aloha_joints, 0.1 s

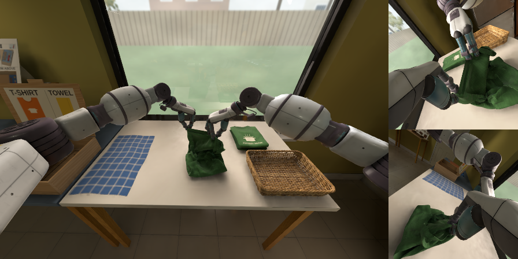R joints 101 45 -69 93 104 -63 -38, 767 -102 168, 2 11 -99, 19 97 12, 0, tips 17 45 153, 31 59 154, 4 65 155. L joints 110 31 -80 72 107 -59 -42, 874 33 152, 2 -9 -100, -25 96 -9, 0, tips 22 -47 153, 38 -60 154, 6 -60 154. Torso joints 412. Base. Head 0 35. Camera 232 0 581, 82 0 -57, 0 -100 0
[1.916, 0.539, -1.390, 1.258, 1.874, -1.034, -0.734, 0.00, 0.022, -0.047, 0.153, 0.038, -0.060, 0.154, 0.006, -0.060, 0.154, 1.771, 0.786, -1.201, 1.622, 1.809, -1.101, -0.672, 0.00, 0.017, 0.045, 0.153, 0.031, 0.059, 0.154, 0.004, 0.065, 0.155, 0.412, 0.000, 0.000, 0.000, 0.000, 0.609]

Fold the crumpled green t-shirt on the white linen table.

[1.916, 0.574, -1.376, 1.250, 1.891, -1.059, -0.753, 0.00, 0.025, -0.072, 0.143, 0.029, -0.046, 0.147, 0.007, -0.053, 0.150, 1.800, 0.737, -1.221, 1.557, 1.800, -1.104, -0.664, 0.00, 0.024, 0.072, 0.143, 0.028, 0.043, 0.147, 0.007, 0.054, 0.150, 0.413, 0.000, 0.000, 0.000, -0.001, 0.609]
